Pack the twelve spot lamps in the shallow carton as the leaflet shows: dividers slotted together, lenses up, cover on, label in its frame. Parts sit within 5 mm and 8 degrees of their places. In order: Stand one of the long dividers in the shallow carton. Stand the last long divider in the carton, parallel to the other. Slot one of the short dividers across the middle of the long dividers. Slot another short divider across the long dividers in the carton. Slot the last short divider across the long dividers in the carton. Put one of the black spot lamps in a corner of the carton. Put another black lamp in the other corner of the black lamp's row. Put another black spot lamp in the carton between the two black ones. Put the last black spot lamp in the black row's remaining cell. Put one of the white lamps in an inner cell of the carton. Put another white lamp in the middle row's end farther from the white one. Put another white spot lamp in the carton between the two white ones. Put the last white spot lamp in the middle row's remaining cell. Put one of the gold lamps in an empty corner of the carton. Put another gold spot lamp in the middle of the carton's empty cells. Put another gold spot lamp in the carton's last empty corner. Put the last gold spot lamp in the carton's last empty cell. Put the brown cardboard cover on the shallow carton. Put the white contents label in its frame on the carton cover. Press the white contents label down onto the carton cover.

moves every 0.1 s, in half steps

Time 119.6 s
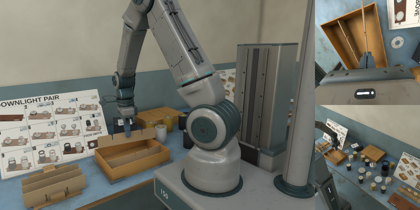C516 R467595461501600500465500594002e497470412

R500570500501498502500
R501550502501490502500
R500534500500478500500
R500522500500472500500
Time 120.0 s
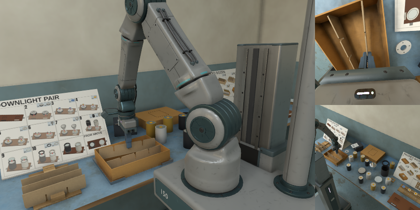C516 R467606461500600500458500591002e492475419

R500520500500472500500
R500518500500480500500
R502516499500490500500
hold
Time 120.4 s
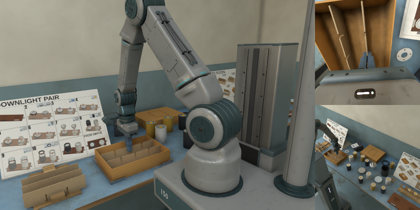C516 R467610461500600500446500584002e492477422

hold
hold
R500502500500500500524
hold
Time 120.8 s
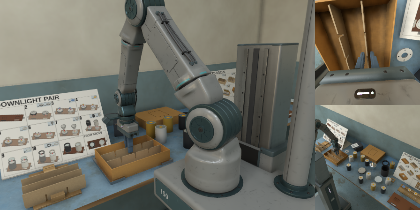C516 R467610461500600500445500584026e492477422

hold
hold
R499482498
R498452501
